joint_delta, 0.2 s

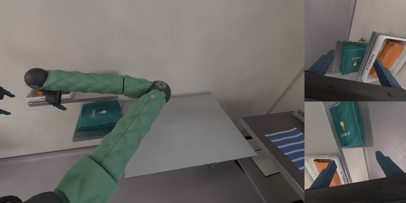R joints 89 38 -78 129 -108 98 174, 644 -49 453, 41 1 -91, -91 -6 -41, 90. L joints 108 61 -98 134 78 -80 -12, 635 224 453, 41 -5 -91, 91 7 41, 89. Torso joints 829. Base. Camera 31 -456 966, 73 -9 -67, -10 -99 2

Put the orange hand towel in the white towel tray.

done
